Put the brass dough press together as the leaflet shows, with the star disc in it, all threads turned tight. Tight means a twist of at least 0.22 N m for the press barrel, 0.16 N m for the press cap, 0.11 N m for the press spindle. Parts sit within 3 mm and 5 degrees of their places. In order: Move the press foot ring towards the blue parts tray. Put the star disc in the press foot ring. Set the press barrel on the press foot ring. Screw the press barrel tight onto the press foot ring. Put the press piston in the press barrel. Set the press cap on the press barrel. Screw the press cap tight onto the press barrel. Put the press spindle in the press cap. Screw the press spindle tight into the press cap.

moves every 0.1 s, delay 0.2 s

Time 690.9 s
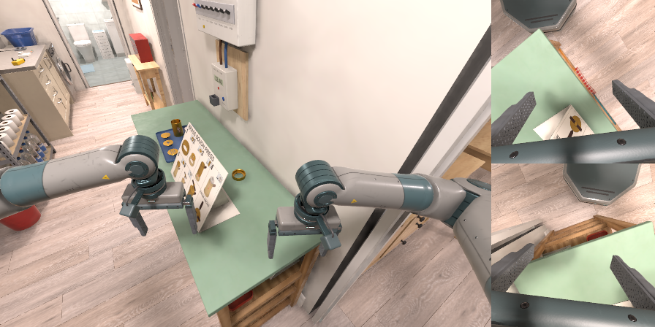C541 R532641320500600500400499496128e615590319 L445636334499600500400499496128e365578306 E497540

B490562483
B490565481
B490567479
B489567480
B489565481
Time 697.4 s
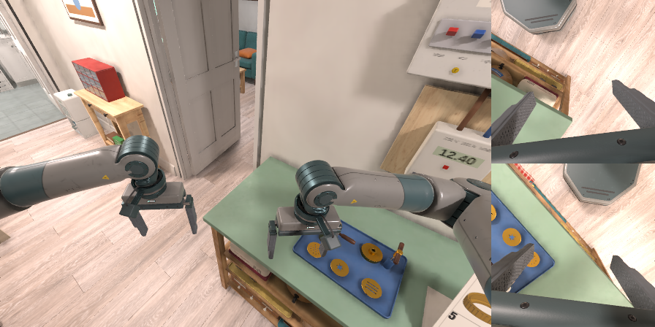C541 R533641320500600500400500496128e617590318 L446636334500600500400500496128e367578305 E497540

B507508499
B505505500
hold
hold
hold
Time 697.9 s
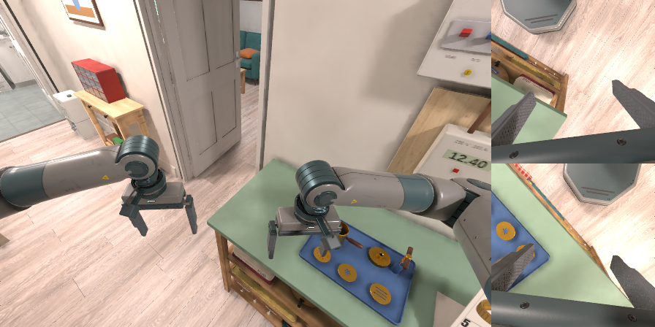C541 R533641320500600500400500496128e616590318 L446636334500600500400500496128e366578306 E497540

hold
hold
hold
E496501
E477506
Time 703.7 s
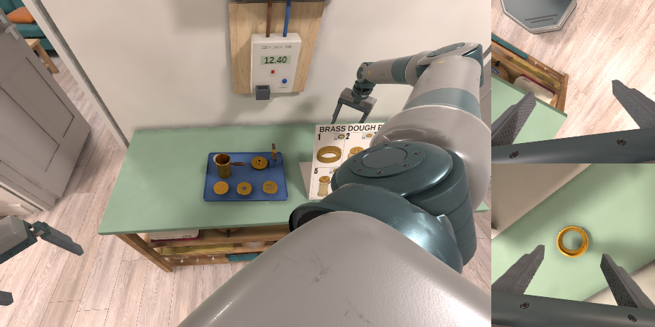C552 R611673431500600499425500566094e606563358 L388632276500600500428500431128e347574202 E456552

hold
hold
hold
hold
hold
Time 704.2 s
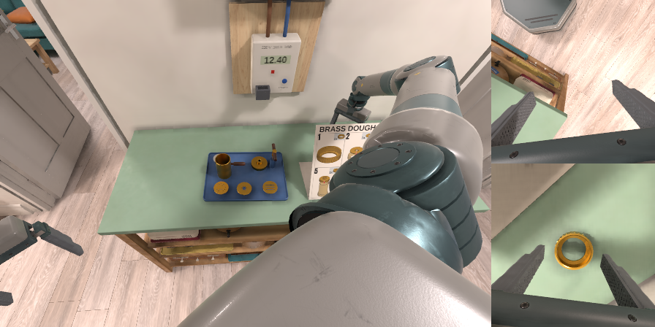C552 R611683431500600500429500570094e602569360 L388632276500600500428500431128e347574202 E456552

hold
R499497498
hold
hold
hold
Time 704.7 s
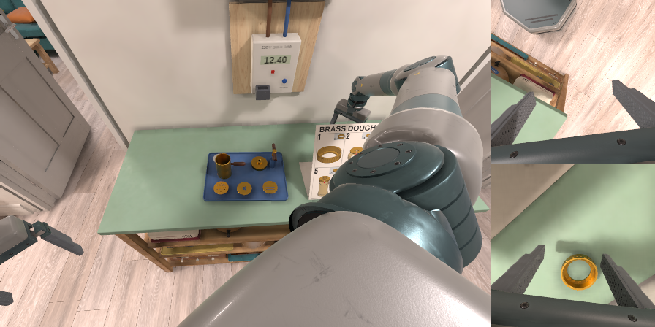C552 R611683431500600500429500570094e602569360 L388632276500600500428500431128e347574202 E456552

hold
R503499505503500498500
R505501512505500495500
R509504521508500492500
R511507526509500491500
R511511525509500491500
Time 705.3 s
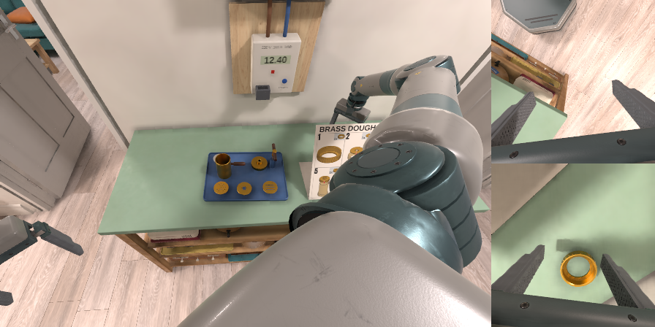C552 R612683433503600503429500570094e602569360 L388632276500600500428500431128e347574202 E456552

R509514520508500492500
R506515513
R504514506
R502511502502500498500
R500508500
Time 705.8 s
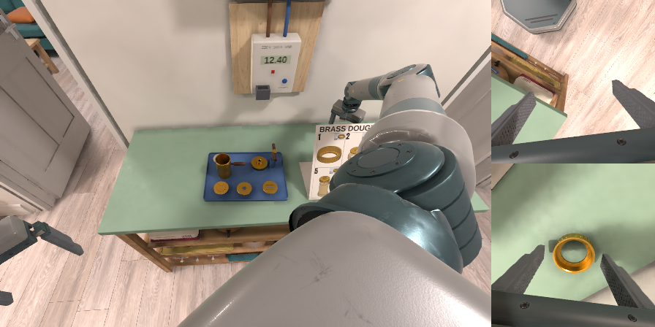C552 R615688442513598512429500570094e597575362 L389632276500600500428500431128e347574202 E456552

hold
hold
hold
hold
R500498498500500500460
R500498498500500500460
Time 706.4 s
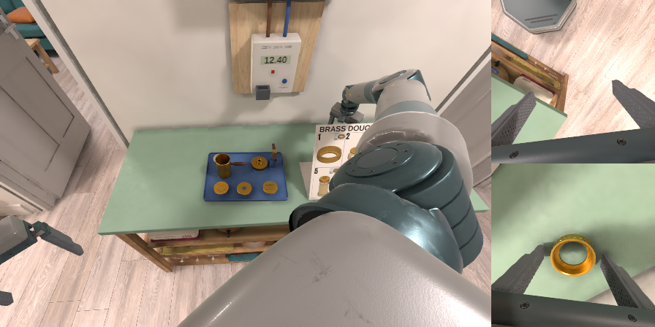C552 R616691443514598514429500570094e594578363 L389632276500600500428500431128e347574202 E456552

R500498498500500500460
R500498498500500500490
R500498498500500500490
R500498498500500500490
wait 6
R500498498
hold
hold
R494485495
R485473492
R469462486
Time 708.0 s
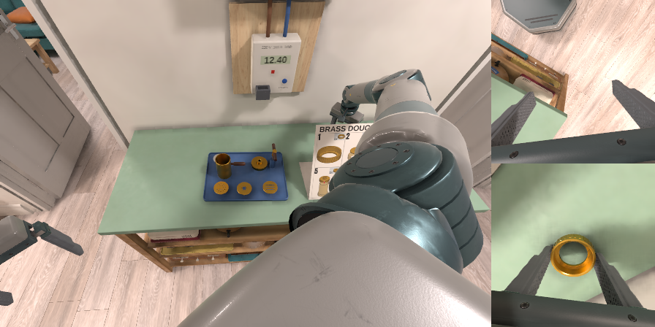C552 R616691442514598513429501570071e594578363 L389632276500600500428500431128e347574202 E456552

R453459480500500501500
R439460474
R430463471
R424467470500501501500
R422470470
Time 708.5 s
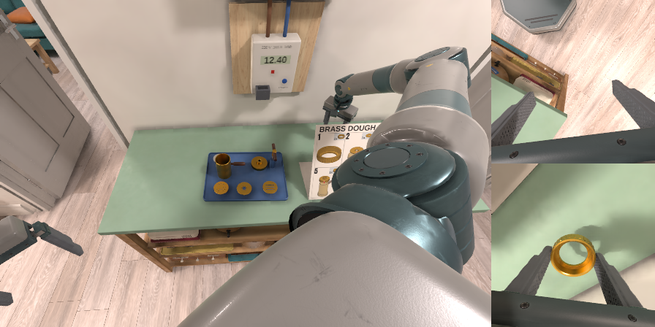C552 R600678436514598514429500570071e604564359 L388632276500600500428500431128e347574202 E456552

R421472469
R420474468
R420475468e487500512
R419477467
R418479468
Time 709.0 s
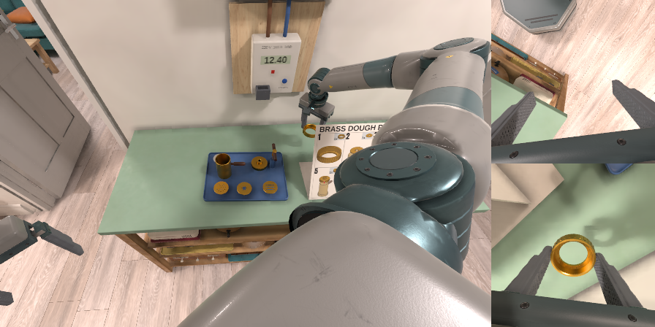C552 R570667425514598514429500571071e607558357 L389632276500600500428500431128e347574202 E456552

R417480467
R419483467
R419484467500501500500
R419486467
R418487467
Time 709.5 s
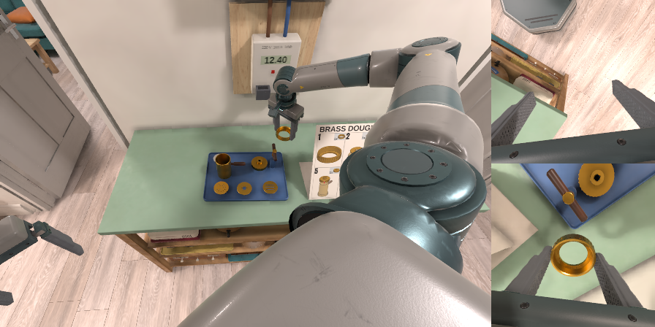C552 R537660413514598514429500571071e598561364 L389632276500600500428500431128e347574202 E456552

R418489467
R418490467e437515524
R418493467e433514522
R418495466e429514519
R418498466e424513516
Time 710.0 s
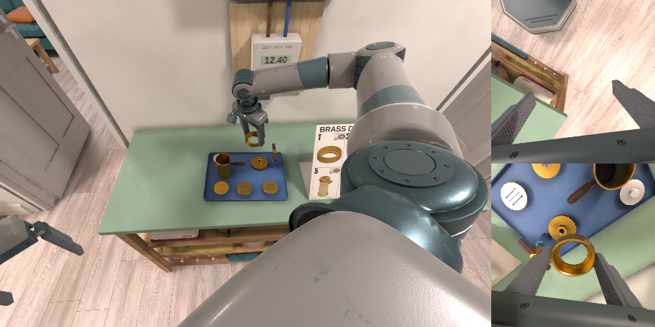C552 R505656401514598514430500572071e579567373 L389632276500600500428500431128e347574202 E456552

R418500467500501501500
R419505467
R419508467
R420514467
R421519468
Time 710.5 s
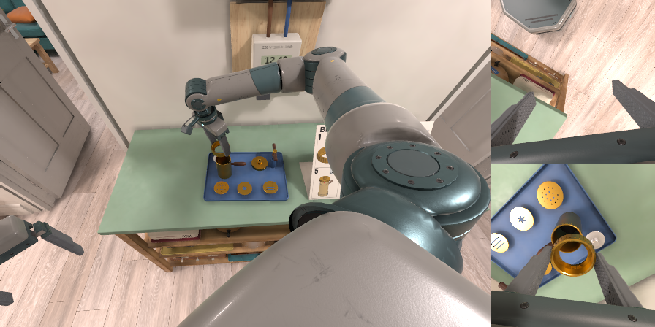C552 R472656388514598513431500572071e550572380 L389632276500600500428500431128e348574202 E456552

R425529469
R430538471
R441551475
R453560480
R470561487
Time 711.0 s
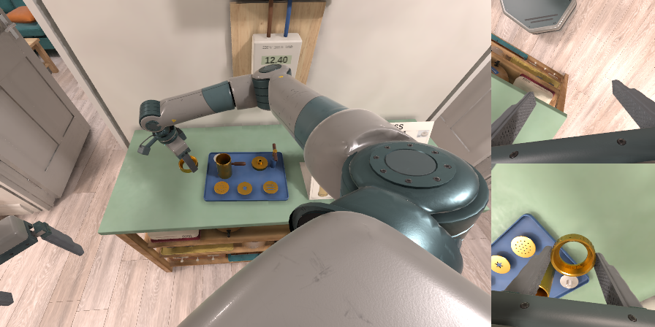C552 R442667376515598513431501572071e518581376 L389632276500600500428500431128e348574202 E456552

R484554493
R495539497
R500525499500501501500
R502513501
R502507500
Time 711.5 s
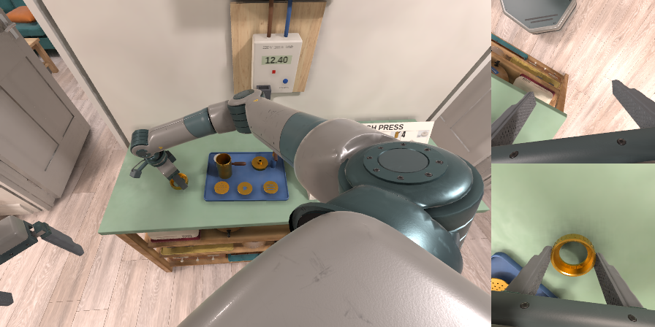C552 R431688372514598513431500572071e503593367 L389632276500600500428500431128e348574202 E456552

hold
R501501500500500500517
hold
hold
hold
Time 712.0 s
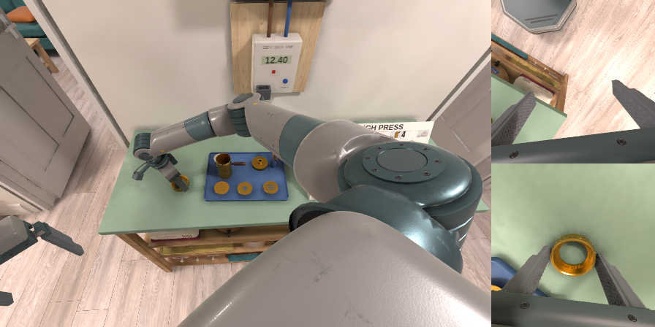C552 R431691372514598513432500573087e503596366 L389632276500600500428500431128e348574202 E456552

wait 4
R502499500
hold
hold
R502500500
hold
hold
hold
R501490499 L507506509497493497460
R503479499 L513514521493484492500
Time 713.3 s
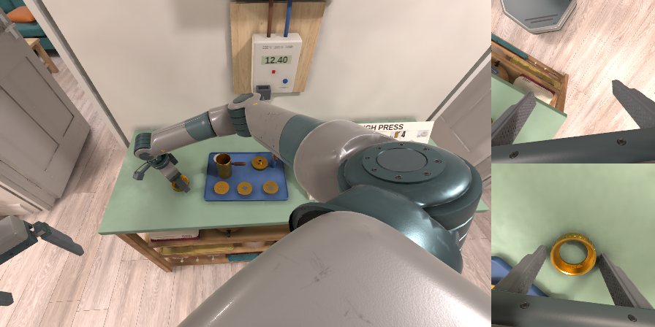C552 R432691373514598513432500573088e503596366 L389632276500600500428500431128e348574202 E456552

R515463498500499501500 L522526536489472485500
R531453498499497501500 L529533549487462479500
R550448495498495502500 L535537558487456474500
R563447493496494503492 L538539563489454472500
R574452490496493503500 L538540566493453470500
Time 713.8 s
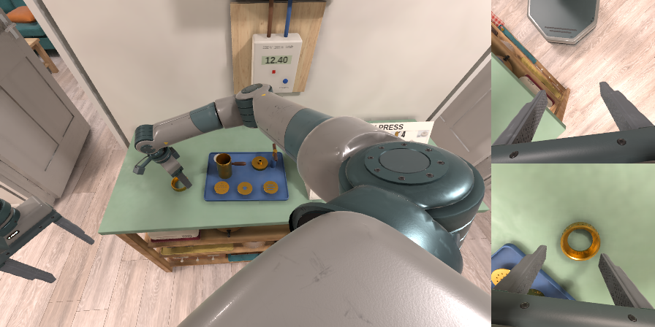C552 R437681372513598513430500572088e508591370 L396640287519598491452501412088e351580213 E456552

R579457489495493504500 L537540568498452469500
R583465489495492503500 L534540570502452469500
R585474489495492503500 L532539572507452469500
R586488488495492503500 L529539574511451470500
R585503488494492503500e587483488 L527539575515451472500
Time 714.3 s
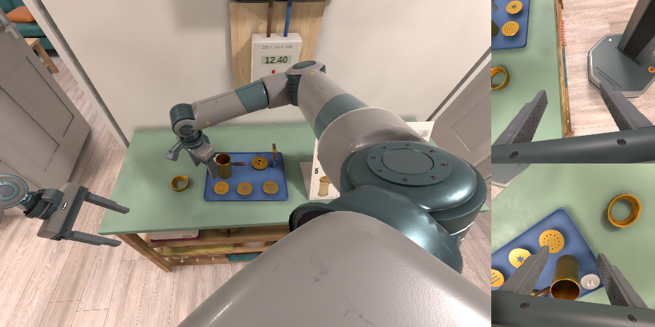C552 R462664369506599510424498565080e540580378 L409655311556583505509500400088e361599223 E456552

R575526489494492502500e574493484 L525538575518451474500
R560544491494492502500e553501484 L521538574521452476500
R539553493495494502500e530509488 L518538570522455480500
R522550496497495502500 L515538564521460485500
R509534497 L512535551515472491500
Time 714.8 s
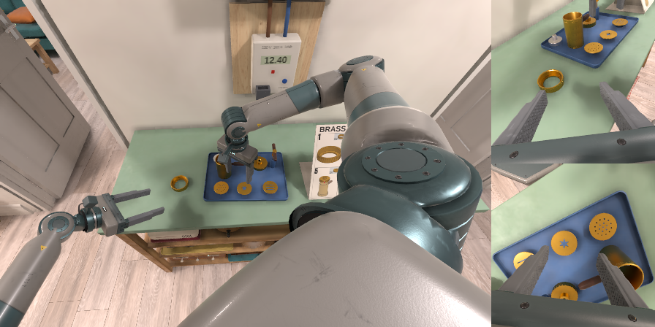C552 R495670365501600503417499555080e572575374 L421672345561549563572500430088e378626218 E456552

L511530537
L507519522
L504510510
hold
hold
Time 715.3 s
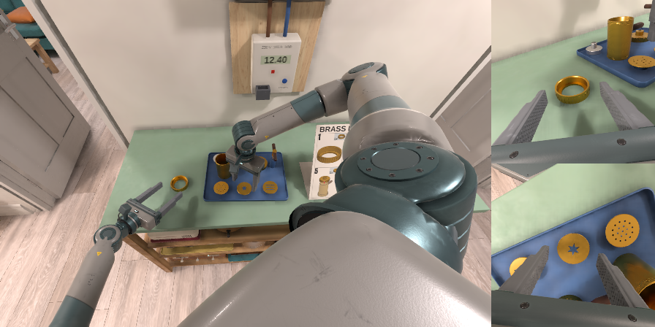C552 R498681364499600500415499553080e576578372 L425684361544531584589499454088e403642222 E456552

hold
hold
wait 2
R499499499 L500497498
L500497497
hold
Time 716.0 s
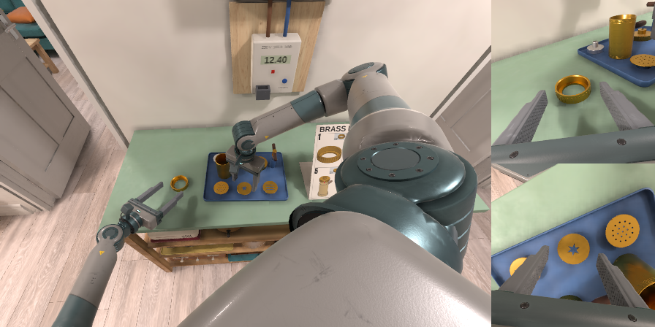C552 R498681364499600501415499553080e576578372 L426685362543531585589500455088e404643223 E456552

hold
hold
hold
R500506498499500500500 L505503509
R500513497499500499500 L510507520
R500519497 L515510531
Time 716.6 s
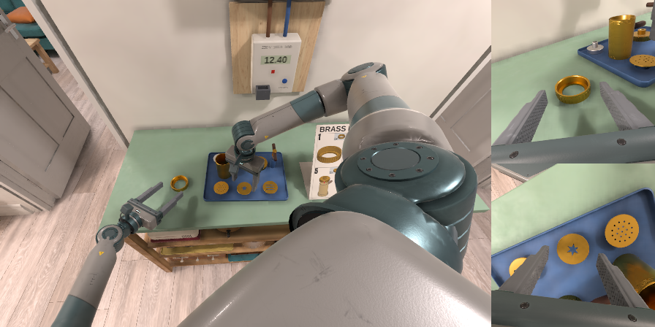C552 R498681364499600501415499553080e575578372 L426684362543531585589500455088e404643222 E456552

R499520498 L516512533500499500500
R500516499 L513510527
R500510498 L510507518
R500504498
R499501498 L502500503
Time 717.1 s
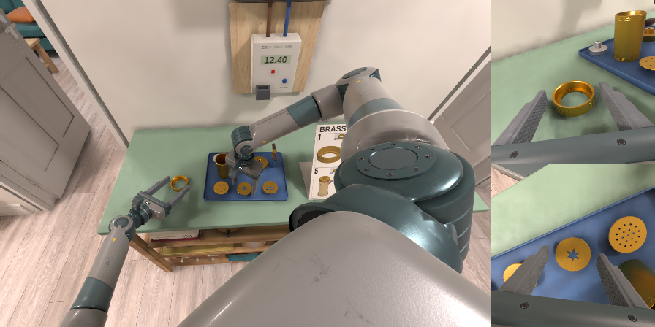C552 R498688364500600499415501553080e573582372 L431689372543531585589500455088e412642234 E456552

hold
hold
hold
R500499499500500500460 L500499499500500500460
R500499498500500500460 L500499498500500500460
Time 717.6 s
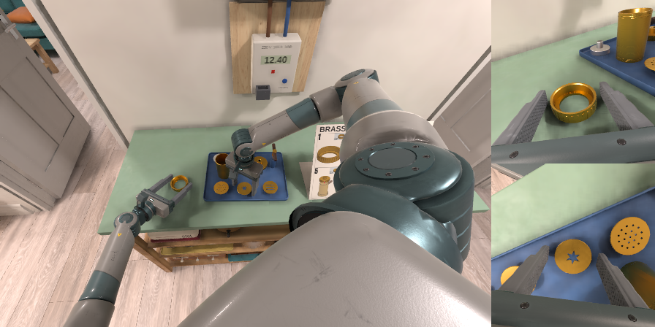C552 R498689364500600500415500553080e573583372 L432690375542531585590500456088e414641237 E456552

R500499498500500500460 L500498498500500500460
R500499498500500500490 L500498498500500500490
R500498499500500500490 L500498499500500500490
R500498499500500500490 L500498499500500500490
hold
R500499499
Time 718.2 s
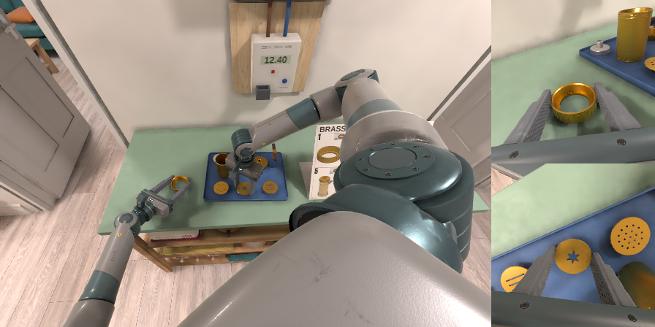C552 R498689364500600499415501553059e573583372 L432690375542531585590500456071e414641237 E456552

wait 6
R500498498
hold
hold
hold
R494488499500506500500
R484477500500513500500
R465469503501522500500
R447468505500530500500
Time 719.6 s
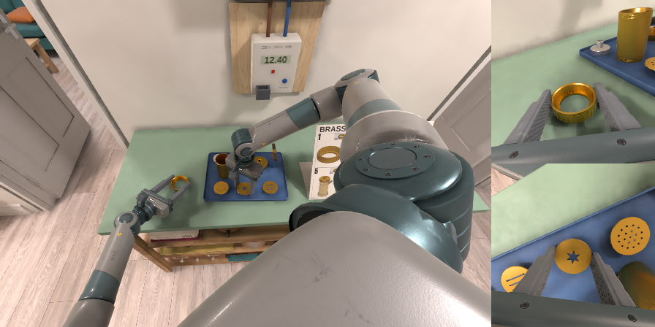C552 R498689364500600499416501554059e573583372 L432690375542531585590500456071e414641237 E456552

R433471507500535500500
R425476507500538500500
R421482507501538500500e429512507
R419487508501538500500e425512503
R418492508501538500500
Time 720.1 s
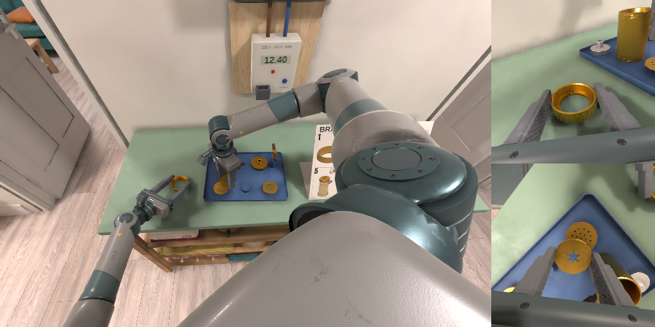C552 R478678366500600499443501582059e558584375 L432690375542531585590500456071e414641237 E456552

R419498508501539501500
R422508507501539501500
R429518506501538501500
R447526505501532501500
R466529503501525501500
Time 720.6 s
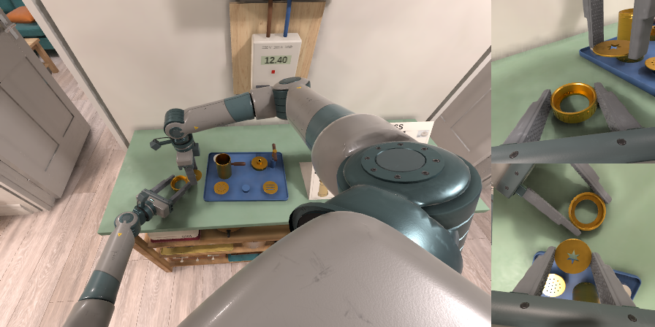C552 R446676370500600499493501600059e529590374 L432690375542531585590500456071e414641237 E456552

R483523501501516501500
hold
hold
hold
hold
